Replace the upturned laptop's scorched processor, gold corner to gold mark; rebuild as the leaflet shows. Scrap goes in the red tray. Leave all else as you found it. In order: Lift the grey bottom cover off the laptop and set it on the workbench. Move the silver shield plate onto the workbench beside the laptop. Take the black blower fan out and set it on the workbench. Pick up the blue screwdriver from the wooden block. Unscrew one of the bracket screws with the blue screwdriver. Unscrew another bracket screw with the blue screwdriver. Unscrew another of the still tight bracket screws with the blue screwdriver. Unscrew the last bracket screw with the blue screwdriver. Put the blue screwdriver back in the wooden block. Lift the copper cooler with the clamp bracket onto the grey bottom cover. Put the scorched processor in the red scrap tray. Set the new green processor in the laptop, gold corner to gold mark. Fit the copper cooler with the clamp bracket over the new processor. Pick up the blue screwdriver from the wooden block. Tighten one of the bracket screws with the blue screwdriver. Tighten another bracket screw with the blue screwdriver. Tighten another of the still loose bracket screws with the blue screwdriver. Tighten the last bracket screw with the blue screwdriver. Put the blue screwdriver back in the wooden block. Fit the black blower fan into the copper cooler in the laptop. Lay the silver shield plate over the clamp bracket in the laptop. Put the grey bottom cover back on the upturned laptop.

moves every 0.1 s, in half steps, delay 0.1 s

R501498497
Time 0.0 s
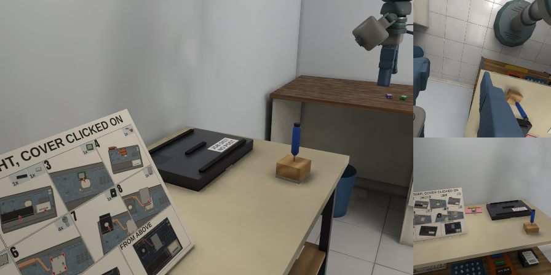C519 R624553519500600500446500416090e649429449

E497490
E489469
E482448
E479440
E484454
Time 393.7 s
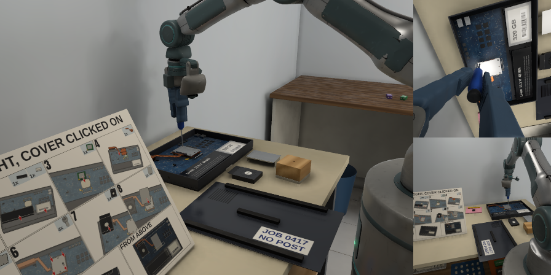C519 R479582528501600500539500408020e548484472

R490502505499624502500
R491502507500624500500
R495502509500624502500
R497502510503624501500
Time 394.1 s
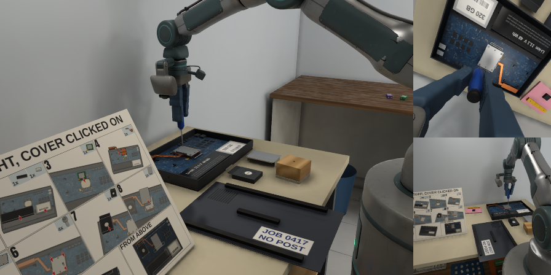C519 R477582529501600499455500411020e547486473

R499502510503624501500
R501502510501624499500
R505502510502624501500
R507502509502624501500
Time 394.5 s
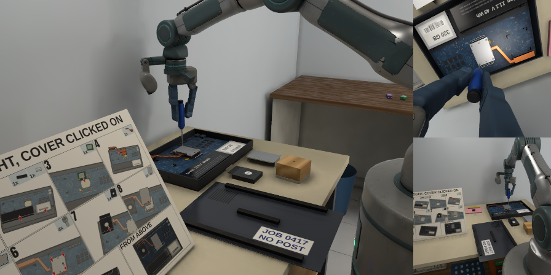C519 R477582532501600499403500475020e547488474

R509502507502624500500
R510502505502624498500
R511502503502624499500
R514502501502624499500
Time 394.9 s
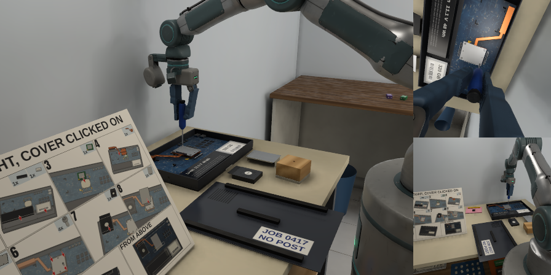C519 R478582533500600500418500557020e548488475

R514502498500624500500
R514502495500624500500
R511502494499624497500
R510502492500616498500
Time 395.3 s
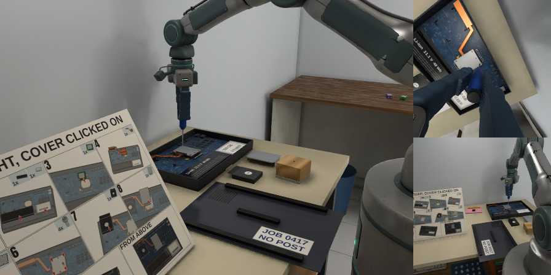C519 R481582533499600500489500599020e549486475

R508502492500576498500
R505502495500532500500
hold
hold
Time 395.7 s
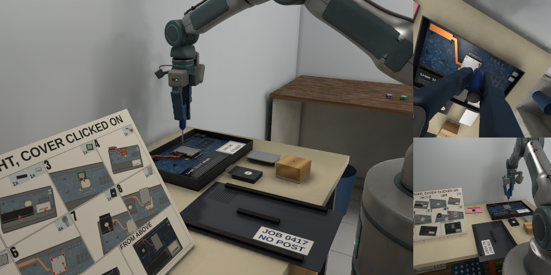C519 R482582533500600500533500594020e550484474

hold
R501494497
R501488497
R501486497
R503490497
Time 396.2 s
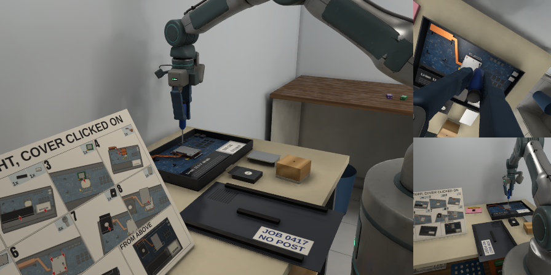C519 R481582533500600500533500594020e550484474

hold
hold
hold
R498496501500452500500
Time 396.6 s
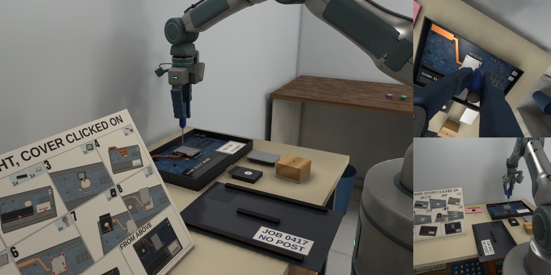C519 R482581533500600500533500594020e550484474

R493498505500402500500
R491498504500374502500
R488498502500374502500
R490496498500374502500
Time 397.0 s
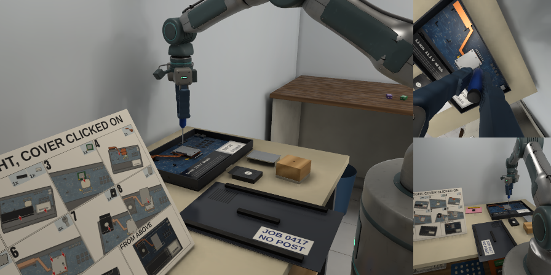C519 R480581534500600500470500595020e549486475

R489496495501374503500
R490498493500374503500
R492496491501374502500
R494498489500374500500
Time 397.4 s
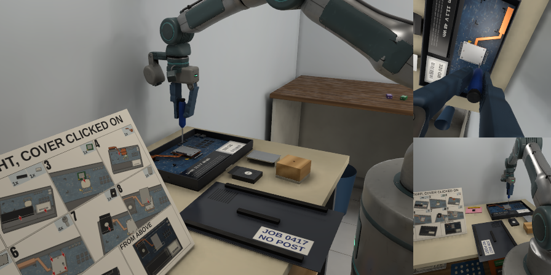C519 R478581533499600500407499538020e548487475

R494496487500374500500
R497498486500374500500
R500496486500372500500
R504496484500372500500
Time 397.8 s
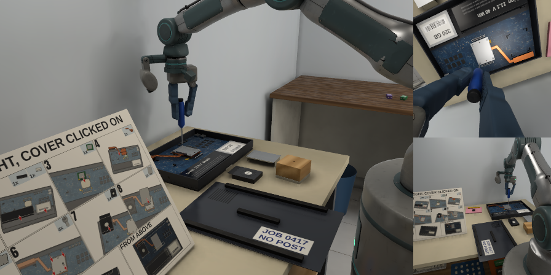C519 R477581531500600500412500453020e547487474

R505496486499374502500
R508498488499374501500
R511498491500374500500
R512498492500372500500
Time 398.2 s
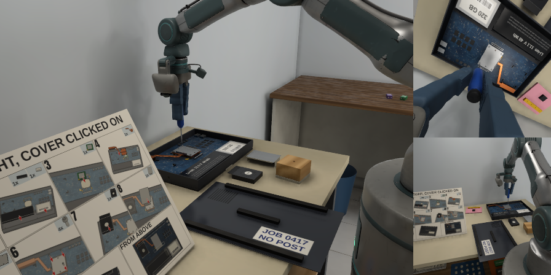C519 R477581529500600499480499402020e548485473

R513496493500372500500
R515496496500374500500
R515496501500374500500
R513500502500374500500
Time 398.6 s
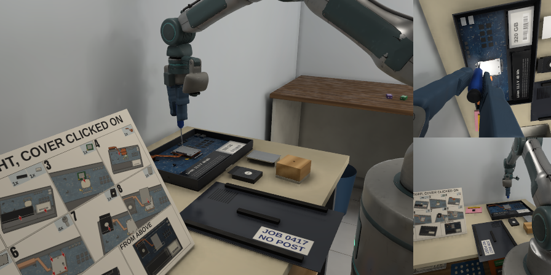C519 R480580528500600500563500422020e549483472

R511502503500382500500
R508504502501424502500
R502504499501478502500
R497506495500546500500
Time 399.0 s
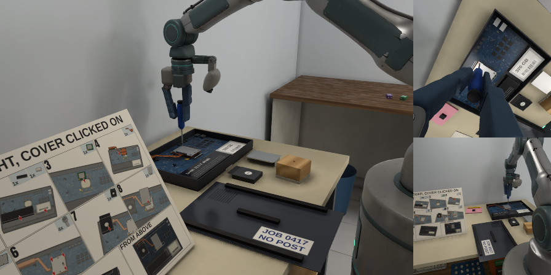C519 R482582529500600500597500478020e550482472

R492504492500594500500
R491502493502620499500
R490502494500626500500
R489502500499628501500
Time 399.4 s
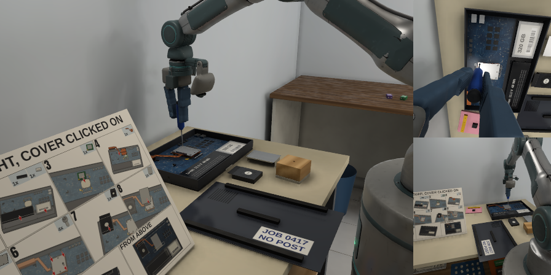C519 R480582528501600501565500424020e549483472

R489502502499628502500
R490502503501628503500
R491502505502628500500
R492502508502628502500
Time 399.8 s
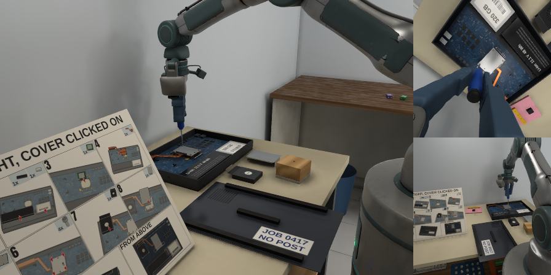C519 R478582529501600500483500401020e547485473

R495502510501628502500
R500502512501628502500
R502502511501628502500
R505502511502626501500
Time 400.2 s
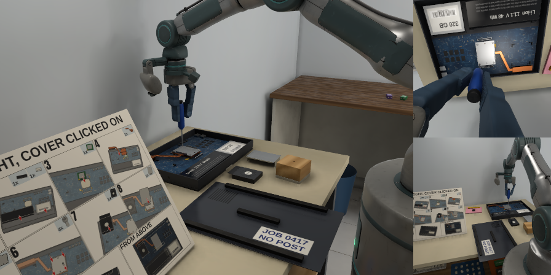C519 R477582531501600500413500450020e547488474

R507502510502626501500
R509502508502628500500
R510502508502628500500
R512502505502628500500
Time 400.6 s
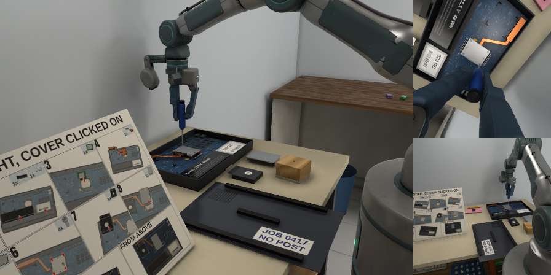C519 R478582533500600500406500535020e547488475

R513502503502628499500
R514502499502628499500
R514502496501628498500
R514502494500628500500
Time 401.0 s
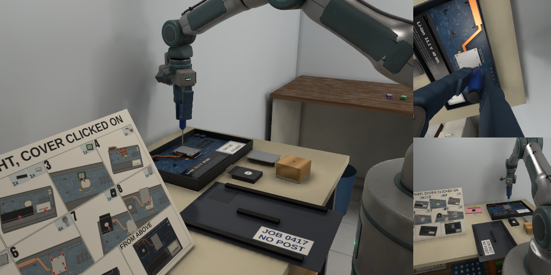C519 R480582534500600500467500594020e548487475

R512500493500620500500
R508494494500580500500
R503486495
hold
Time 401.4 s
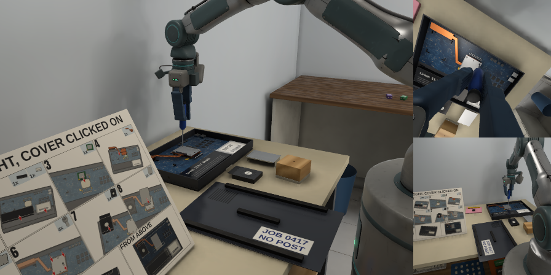C519 R482582533500600500533500594020e550484474

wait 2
R502496499
hold
R500496500500474500500
R496498501500426500500
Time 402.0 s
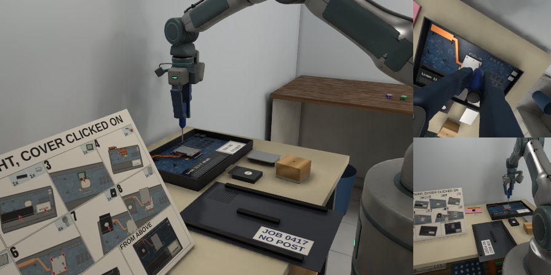C519 R481581533500600500533500594020e550484474

R492498502500388500500
R490498503500376500500
R490496501500374502500
R490498497499374502500
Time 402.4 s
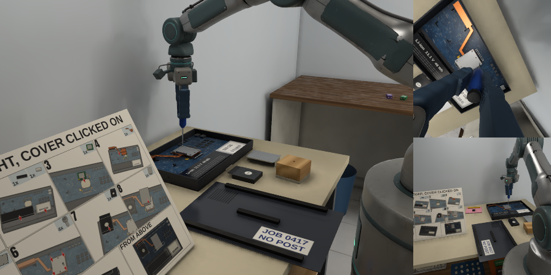C519 R480581534500600500470500595020e549486475

R490496494499374502500
R490498490500374500500
R492496489501374502500
R495496487501374502500
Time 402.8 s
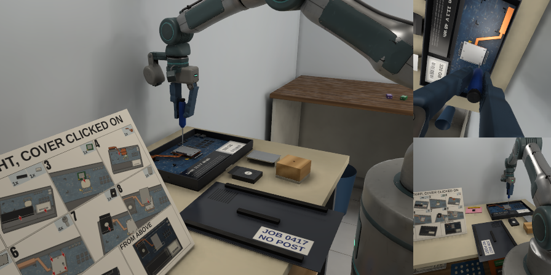C519 R478581533500600500407500538020e548487475

R498496486498374502500
R499498486498372500500
R502498486500372500500
R505496487500372500500
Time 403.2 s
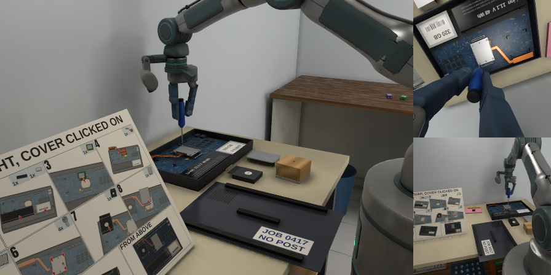C519 R477581531500600500412499453020e547487474

R508496488500374500500
R510498490500374500500
R511498491500374500500
R513496493500374500500
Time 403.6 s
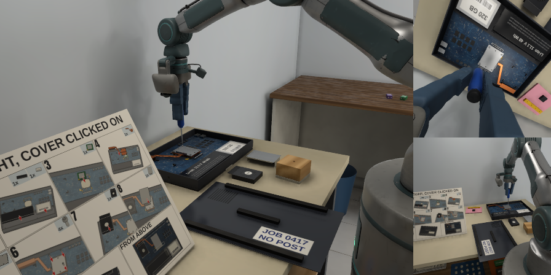C519 R478581529500600500481500402020e548485472

R514496496500374500500
R513496499500372500500
R513498500499372502500
R513500503500372500500
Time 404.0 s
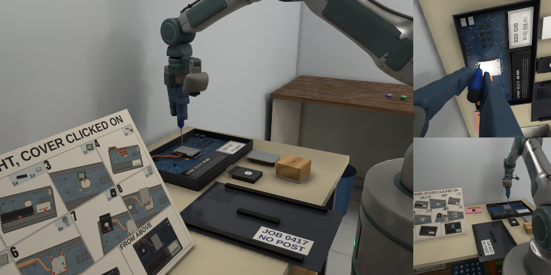C519 R480581528500600500563500423020e549482472

R510502503500402500500
R504504500500450500500
R499506496500514500500
R497506495500572500500
